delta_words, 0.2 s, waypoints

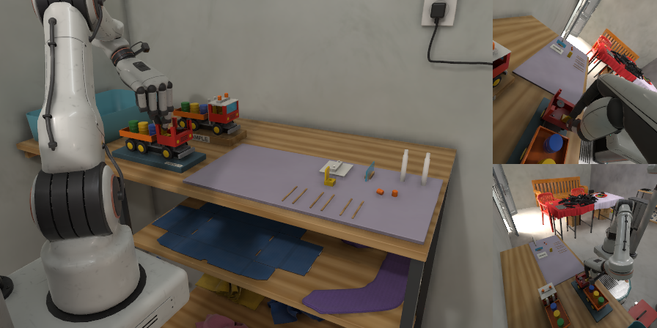R -256 341 1087, 7 100 -3, 80 -7 -60, 0, tips 22 57 176, 23 77 178, 10 64 89, -15 60 80, -31 59 72. Base. Camera 465, -1 40 92, 100 3 0

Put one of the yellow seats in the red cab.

R left 1 down 4 ccw 1t502513495i502487495m500500500r500500500l501500500 B500500500
